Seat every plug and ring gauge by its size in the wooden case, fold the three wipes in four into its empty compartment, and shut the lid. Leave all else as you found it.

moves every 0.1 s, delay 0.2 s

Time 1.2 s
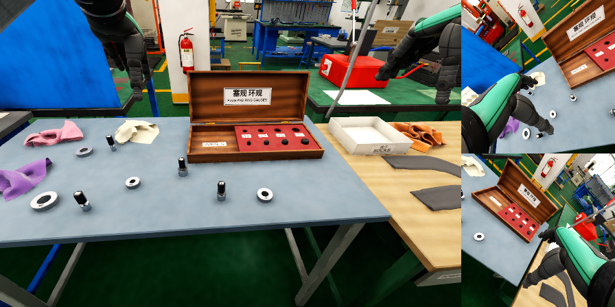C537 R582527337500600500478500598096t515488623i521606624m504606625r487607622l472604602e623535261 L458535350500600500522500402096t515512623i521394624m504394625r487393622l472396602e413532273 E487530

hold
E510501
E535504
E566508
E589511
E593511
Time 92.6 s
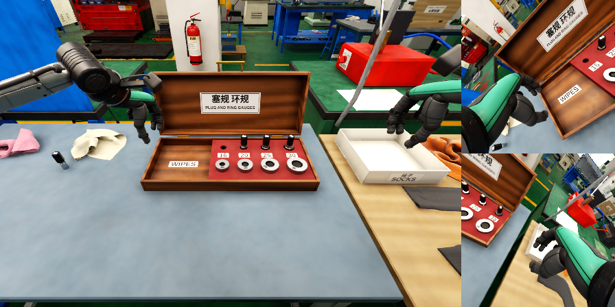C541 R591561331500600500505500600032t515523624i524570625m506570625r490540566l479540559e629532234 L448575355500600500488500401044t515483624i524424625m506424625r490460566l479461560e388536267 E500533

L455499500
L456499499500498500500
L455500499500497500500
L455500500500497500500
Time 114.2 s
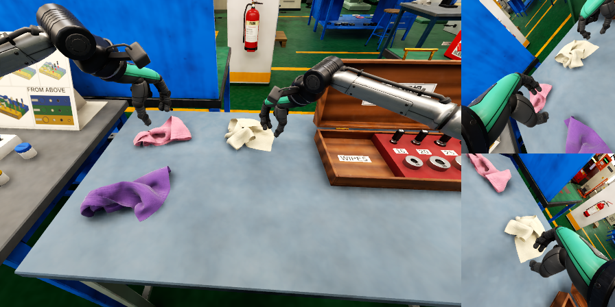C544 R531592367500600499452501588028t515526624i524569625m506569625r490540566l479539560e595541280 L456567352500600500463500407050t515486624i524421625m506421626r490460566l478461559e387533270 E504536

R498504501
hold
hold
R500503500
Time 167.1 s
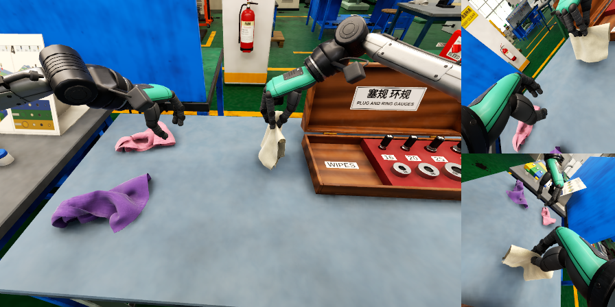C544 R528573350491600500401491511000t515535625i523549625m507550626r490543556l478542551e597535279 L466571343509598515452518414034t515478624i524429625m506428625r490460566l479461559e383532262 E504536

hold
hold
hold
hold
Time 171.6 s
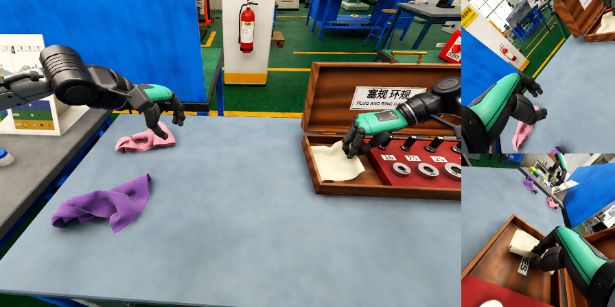C544 R585597346479598502403479510000t515535625i523549625m507550626r490543556l478542551e611546265 L466571343509598515452518414034t515478624i524429625m506428625r490460566l479461559e383532262 E504536

R508505499
R506504500
R504502500
hold
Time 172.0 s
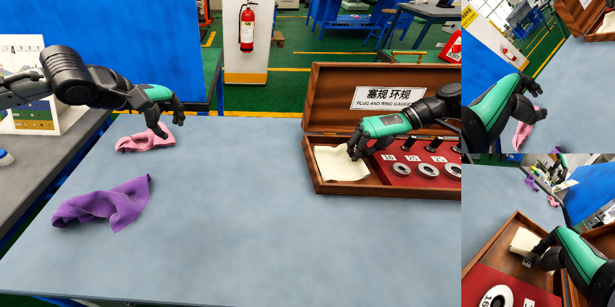C544 R588599346479598502403479510000t515535625i523549625m507550626r490543556l478542551e610547265 L466571343509598515452518414034t515478624i524429625m506428625r490460566l479461559e383532262 E504536

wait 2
R501501500
R502502500
R504504499
R505504499
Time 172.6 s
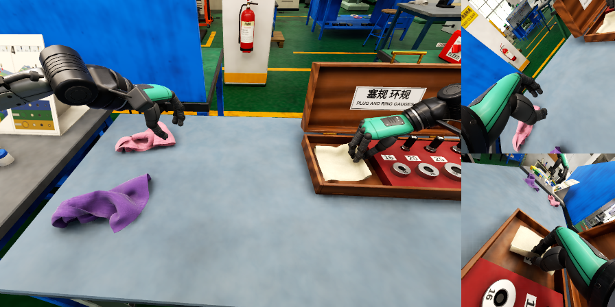C544 R590600346479598502403479510000t515535625i523549625m507550626r490543556l478542551e610547266 L466571343509598515452518414034t515478624i524429625m506428625r490460566l479461559e383532262 E504536

R505504500
R503503500
hold
hold
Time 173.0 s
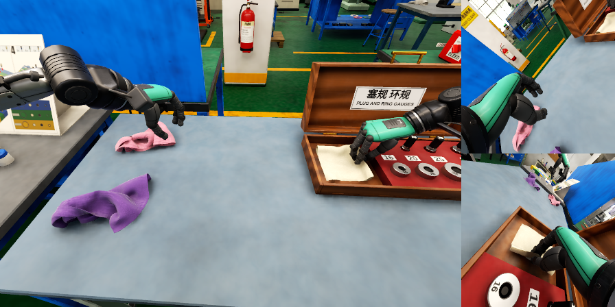C544 R591602346479598502403479510000t515535625i523549625m507550626r490543556l478542551e609548267 L466571343509598515452518414034t515478624i524429625m506428625r490460566l479461559e383532262 E504536

hold
Rt502517495i499495498m499493496l500500501
Rt501506497i501507501m500503498r500499502l500500503
Rt500494499i501515501m500516500r500498507l500499505
Rt500489499i500518501m499517499r500498505l501498504
Rt500487500i500516498m499515500l500499503
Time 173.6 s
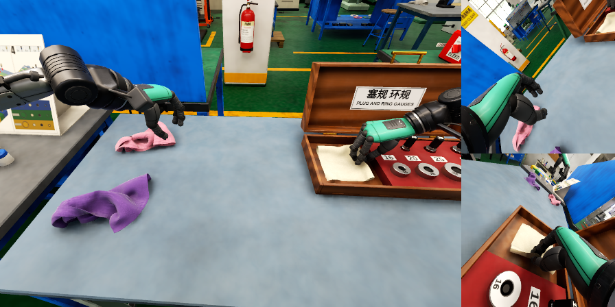C544 R592602345479598502403479510001t515536625i524551626m507552625r490542558l478542553e609548267 L466571343509598515452518414034t515478624i524429625m506428625r490460566l479461559e383532262 E504536

Rt500493500i500508499m499507500r500500502l500500503
Rm500502500r500500502l500500502
Rr500500502
Rr500500502l500500501
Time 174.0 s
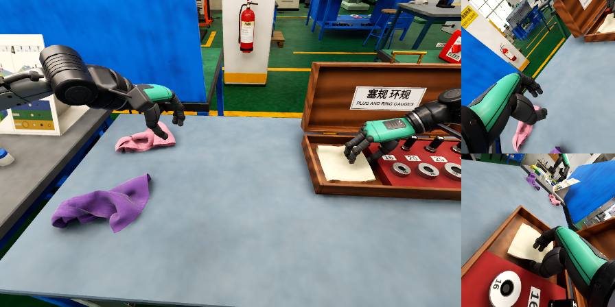C544 R592602345479598502403479510030t515524624i524569625m506570625r490540563l478540557e609548267 L466571343509598515452518414034t515478624i524429625m506428625r490460566l479461559e383532262 E504536

Rr500500502
Rr500500502l501499501
Rl501499501
hold
R501498500
R501496500
R501493500
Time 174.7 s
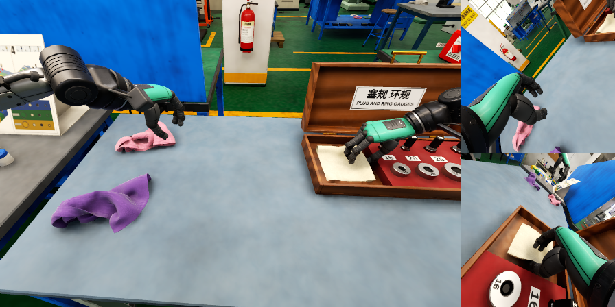C544 R592602345479598502403479510031t515524624i524569626m506569625r490540566l479539559e609548267 L466571343509598515452518414034t515478624i524429625m506428625r490460566l479461559e383532262 E504536

R501489499
R501485499
R501481499e505490497
R499478498e506490495
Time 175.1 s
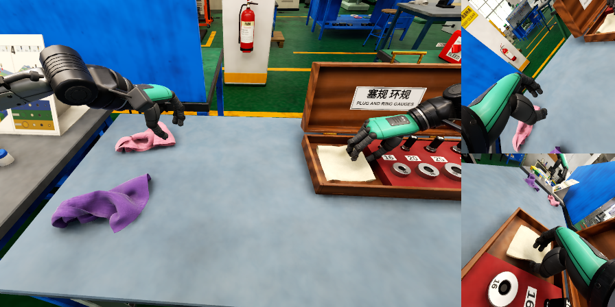C544 R592599345479598502403479510031t515524624i524569626m506569625r490540566l479539559e610547266 L466571343509598515452518414034t515478624i524429625m506428625r490460566l479461559e383532262 E504536

R497474496e508490493
R496471494e509489492
R496470494
R496475495
